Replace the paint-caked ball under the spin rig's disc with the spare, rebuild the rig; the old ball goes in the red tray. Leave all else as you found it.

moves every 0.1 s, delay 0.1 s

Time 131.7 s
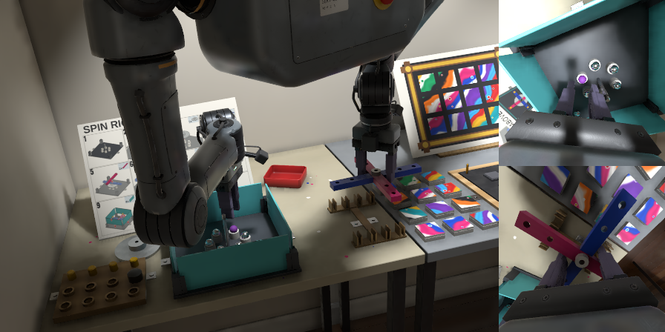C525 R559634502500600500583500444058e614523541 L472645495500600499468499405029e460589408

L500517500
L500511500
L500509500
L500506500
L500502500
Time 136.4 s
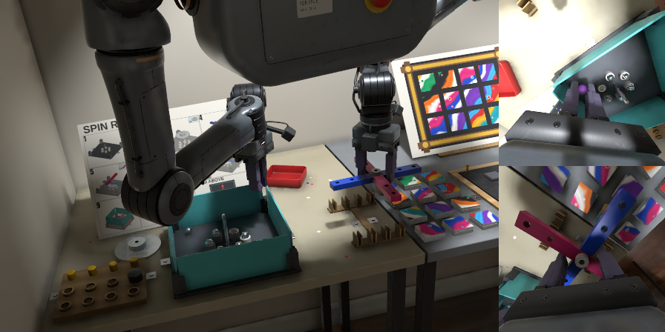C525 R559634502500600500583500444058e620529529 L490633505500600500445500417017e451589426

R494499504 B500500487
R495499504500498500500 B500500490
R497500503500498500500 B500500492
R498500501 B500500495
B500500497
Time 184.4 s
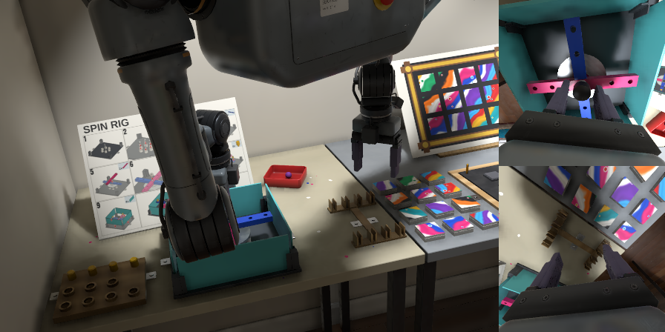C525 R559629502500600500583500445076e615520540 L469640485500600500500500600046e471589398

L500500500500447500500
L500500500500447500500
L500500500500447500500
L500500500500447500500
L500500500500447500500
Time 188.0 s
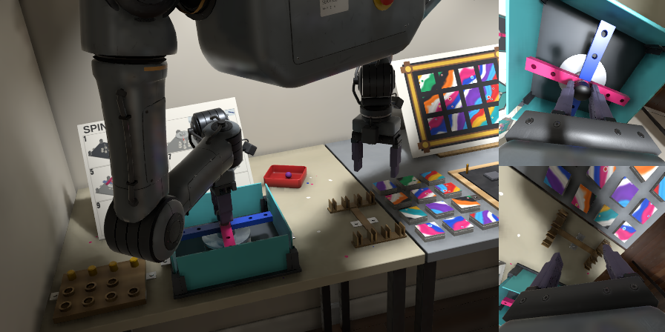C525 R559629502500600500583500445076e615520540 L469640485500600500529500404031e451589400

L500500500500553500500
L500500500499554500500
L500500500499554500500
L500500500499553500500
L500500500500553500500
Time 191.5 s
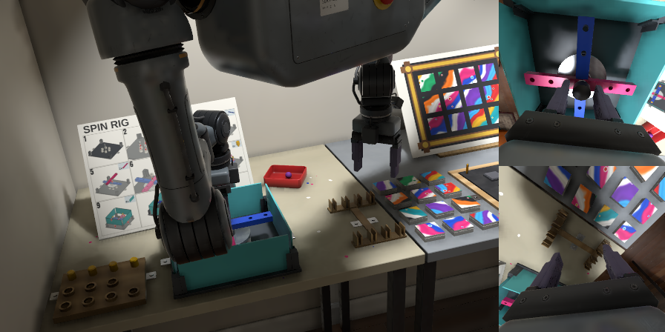C525 R559629502500600500583500445076e615520540 L469640486500600500480500598046e469589397

L500500500500447500500
L500500500500447500500
L500500500500447500500
L500500500500447500500
L500500500500447500500
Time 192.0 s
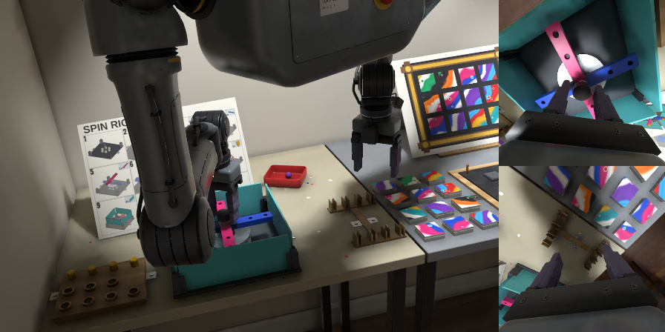C525 R559629502500600500583500445076e615520540 L469640485500600500406500533046e463589395

L500500500500447500500
L500500500500447500500
L500500500500447500500
L500500500500447500500
L500500500500447500500
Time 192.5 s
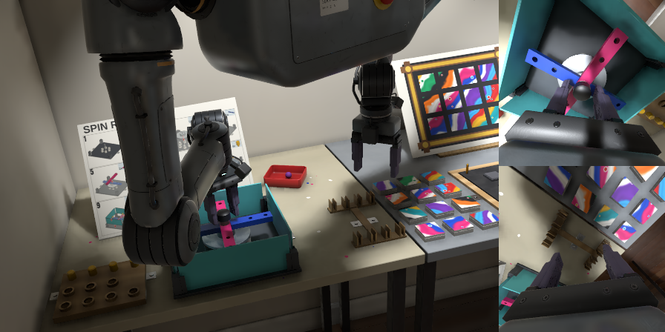C525 R559629502500600500583500445076e615520540 L469640485500600500423500436046e457589396

L500500500500447500500
L500500500500447500500
L500500500500447500500
L500500500500447500500
L500500500500447500500
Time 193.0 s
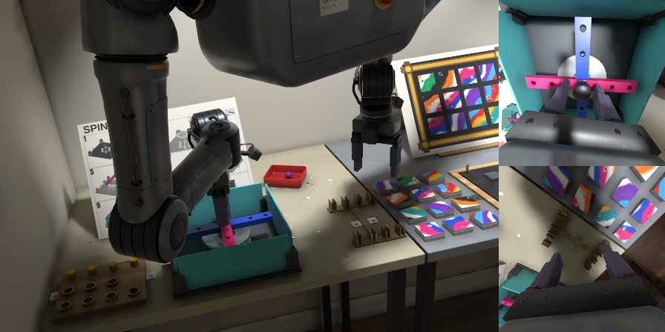C525 R559629502500600500583500445076e615520540 L469640485500600500514500401046e452589400

L500500500500447500500
L500500500500447500500
L500500500500447500500
L500500500500451500460
L500500500500469500460
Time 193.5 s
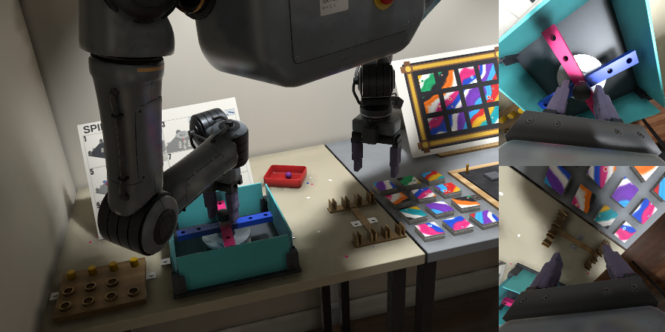C525 R559629502500600500583500445076e615520540 L469640485500600500592500461046e447588406

L500500500500488500460
L500500500
hold
L500500500500500500461
hold
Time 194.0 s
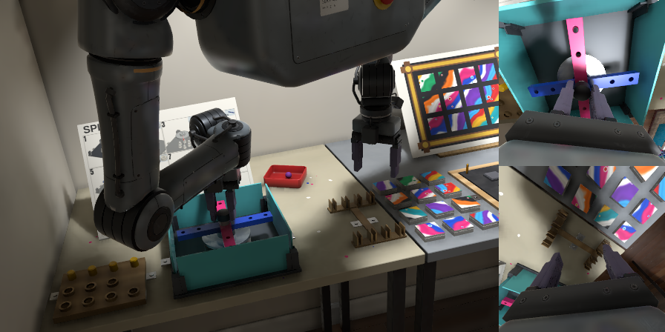C525 R559629502500600500583500445076e615520540 L469640485500600500599500488031e445588408

hold
hold
L500500500500523500500
L500500500500546500500
L500500500500553500500
L500500500500554500500
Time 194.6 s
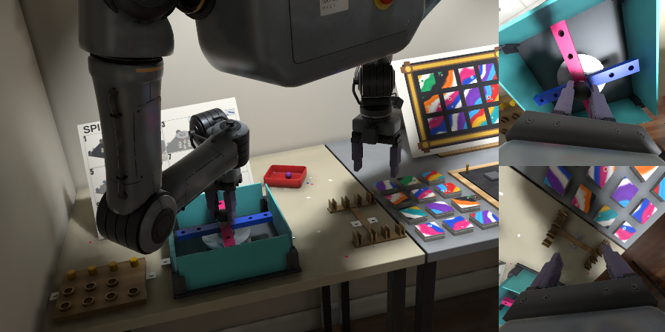C525 R559629502500600500583500445076e615520540 L469640485500600500590500456031e447588406

L500500500500553500500
L500500500500553500500
L500500500500554500500
L500500500500553500500
L500500500500553500500
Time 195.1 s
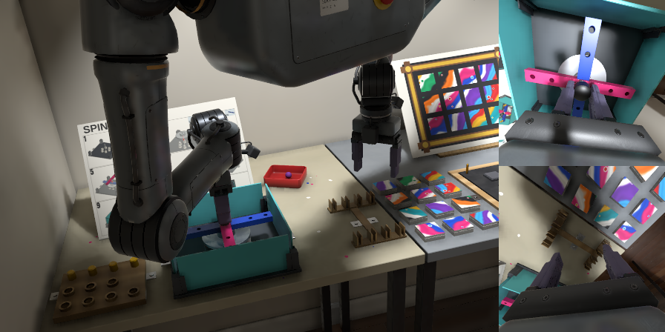C525 R559629502500600500583500445076e615520540 L469640485500600500508500400031e453589400

L500500500500554500500
L500500500500554500500
L500500500500553500500
L500500500500553500500
L500500500500553500500
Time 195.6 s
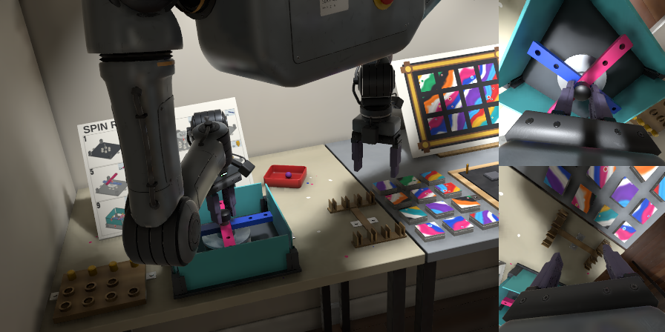C525 R559629502500600500583500445076e615520540 L469640485500600500419500442031e458589396

L500500500500553500500
L500500500500554500500
L500500500500553500500
L500500500500553500500
L500500500500553500500
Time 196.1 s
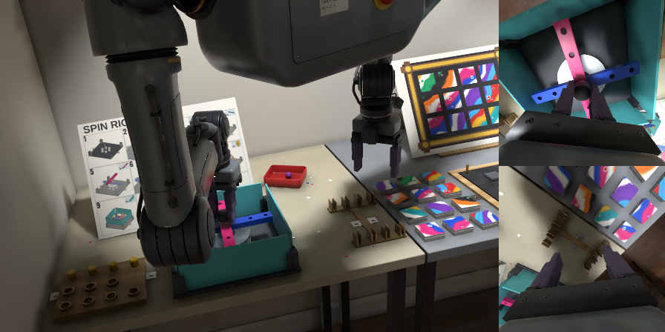C525 R559629502500600500583500445076e615520540 L469640485500600500408500539031e464589395

L500500500500553500500
L500500500500554500500
L500500500500554500500
L500500500500553500500
L500500500500553500500
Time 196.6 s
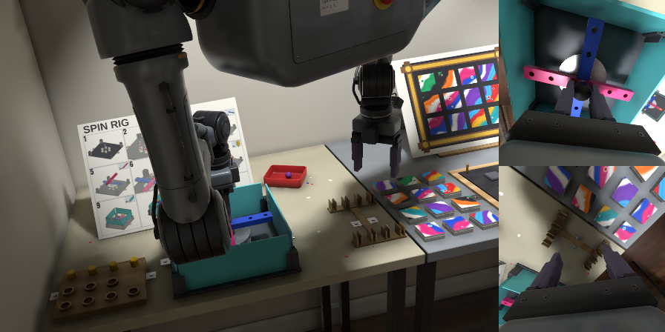C525 R559629502500600500583500445076e615520540 L469640485500600500487500599031e470589397

L500500500500553500500
L500500500500553500500
L500500500500554500500
L500500500500550499515
L500500500500530500500
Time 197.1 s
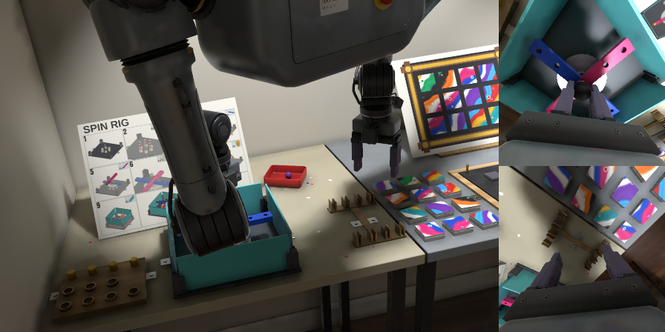C525 R559629502500600500583500445076e615520540 L469640485499600500578500563031e476588402

L500500500500510500500
hold
hold
hold
L500500500500496500500
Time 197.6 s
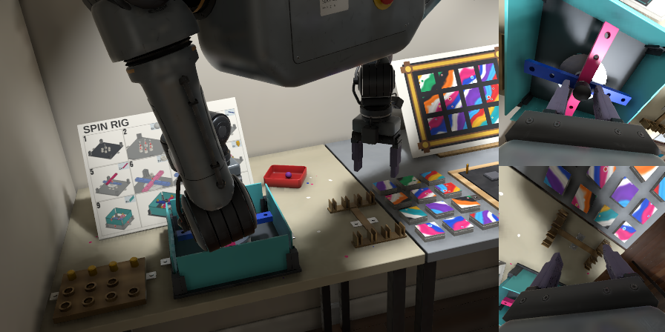C525 R559629502500600500583500445076e615520540 L469640485500600500592500539046e478588404

L500500500500477500500
L500500500500457500500
L500500500500448500500
L500499500500446500500
L500499500500447500500
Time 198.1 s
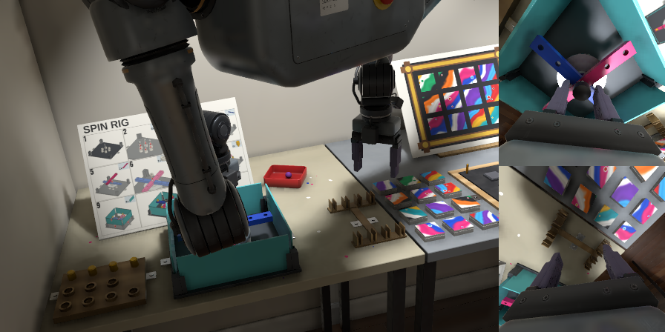C525 R559629502500600500583500445076e615520540 L469640485500600500558500582046e474589401

L500500500500447500500
L500500500500447500500
L500500500500447500500
L500500500500447500500
L500500500500447500500
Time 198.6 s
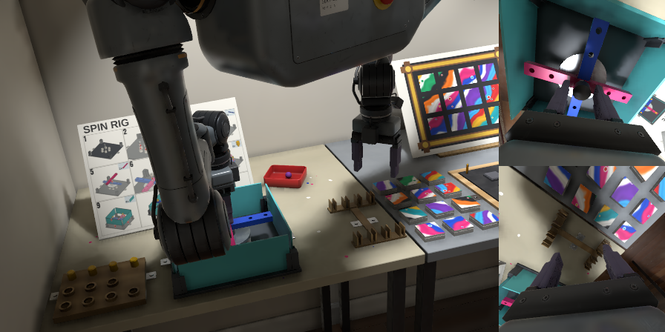C525 R559629502500600500583500445076e615520540 L469640485500600500460500592046e469589397

L500500500500447501500
L500500500500447500500
L500500500500447500500
L501500500500447500500
L500501500500447500500
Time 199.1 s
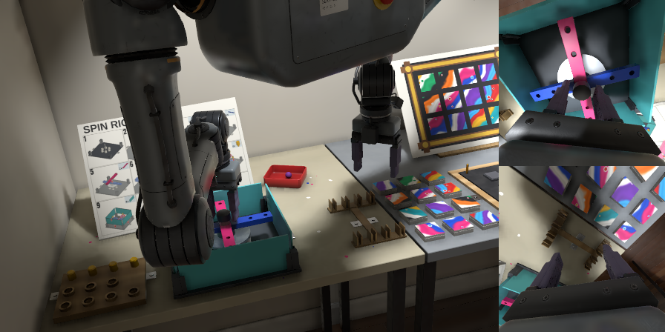C525 R559629502500600500583500445076e615520540 L469640485500600500401500514046e463589395

L500500500500447500500
L500500500500447500500
L500500500500447500500
L500500500500447500500
L500500500500446500500
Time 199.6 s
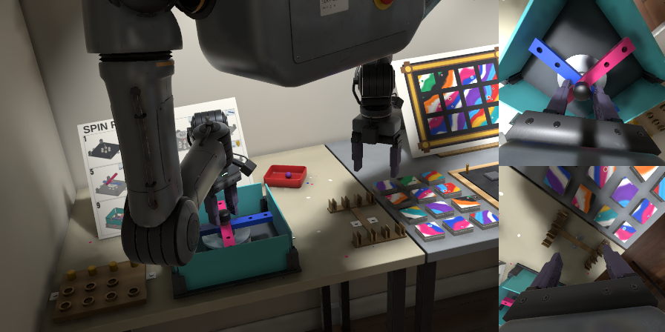C525 R559629502500600500583500445076e615520540 L469640485500600500437500422046e457589397

L499500500500447500500
L500500500500447500500
L500500500500447500500
L500500500500447500500
L500500501500447500500
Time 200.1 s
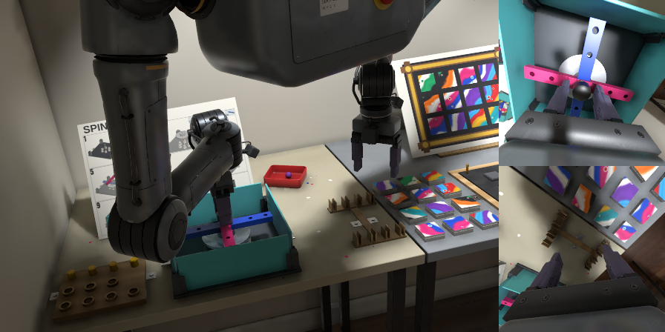C525 R559629502500600500583500445076e615520540 L469640485500600500534500406046e452589401

L500500501500447500500
L500500500500447500500
L500500499500451500460
L500500500499469500460
L500500500499488500460
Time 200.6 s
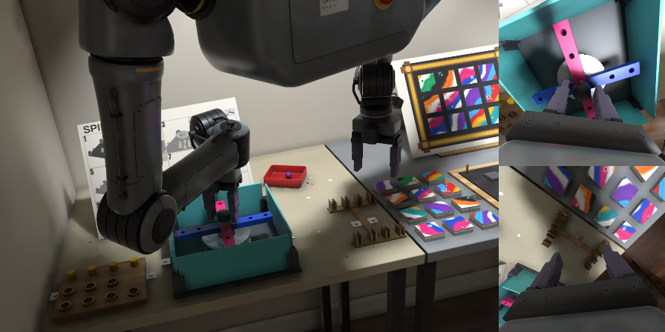C525 R559629502500600500583500445076e615520540 L469640485500600501597500478046e446588407

hold
L500500500500500500468
hold
hold
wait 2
L500500500500521500500
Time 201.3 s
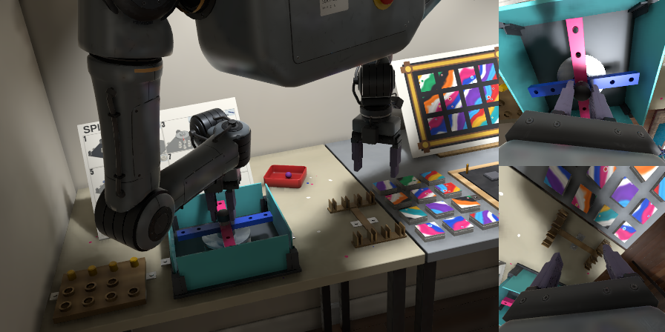C525 R559629502500600500583500445076e615520540 L469640485500600500599500488031e446588408

L500500500500543500500
L500500500500550500500
L500500500500550500500
L500500500500549500500
L500500500500549500500
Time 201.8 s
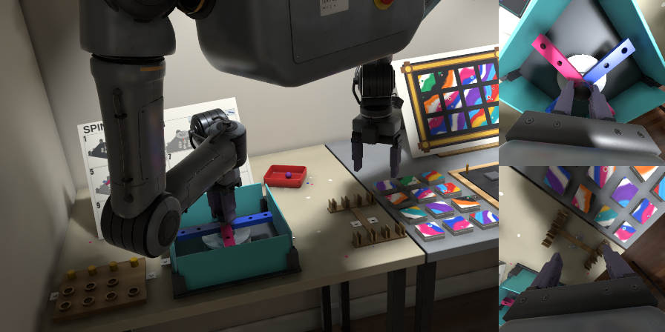C525 R559629502500600500583500445076e615520540 L469640485500600500568500427031e449589403

L500500500500550500500
L500500500500550500500
L499500500500550500500
L499500500500547500500
L500500500500536500500
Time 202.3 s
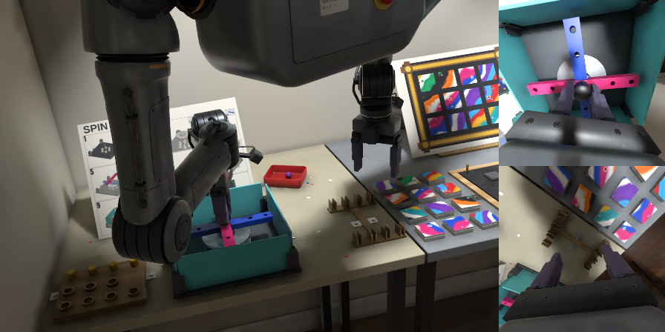C525 R559629502500600500583500445076e615520540 L469640485500600500479500402031e454589398

L500500500500524500500
L500500501500519500500
L500500501500517500500
L500500501500513500500
L500500501500509500500
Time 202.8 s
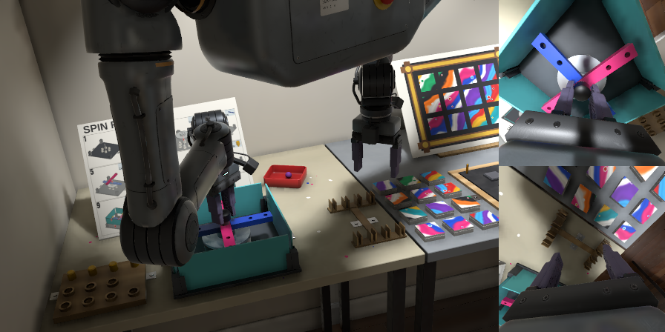C525 R559629502500600500583500445076e615520540 L469640485500600500435500424031e457589396

L500500501500507500500
L500500501500507500500
L500500501500507500500
L500500501500507500500
L500500500500498500500
